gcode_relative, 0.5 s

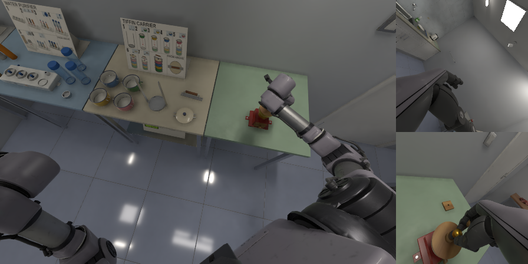R 355 -578 206, 5 10 -99, -21 -97 -11, 2, tips 16 35 125, 22 61 124, 5 43 75, -11 40 66, -27 37 60. L 587 379 592, 97 21 9, 20 -98 9, 96, tips 15 12 123, 26 -105 124, 5 -106 125, -16 -106 122, -40 -102 103. Base. Camera 207 -30 893, 31 -19 -93, -54 -84 0

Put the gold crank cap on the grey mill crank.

T1 G91 G1 X-0.1 Y-0.2 Z-8.1 A0.6 B-0.4 C0.0 S0.0
